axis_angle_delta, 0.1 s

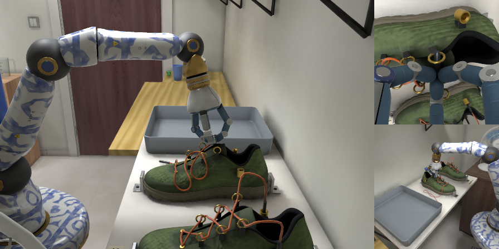R 589 118 1214, 30 -14 -94, 81 -49 33, 4, tips 0 -10 133, 9 6 133, -8 5 133. Base. Camera 642 -643 1567, -15 92 -37, 99 17 1

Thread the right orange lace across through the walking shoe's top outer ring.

position: 0.1 0.8 0.3; rotation: 0.42 -0.28 0.86 2.9; gripper: 0.1; thumb: 0.0 0.1 -0.1; index: -0.1 -0.2 -0.2; middle: 0.0 0.0 0.0
base: 0.0 0.0 0.0
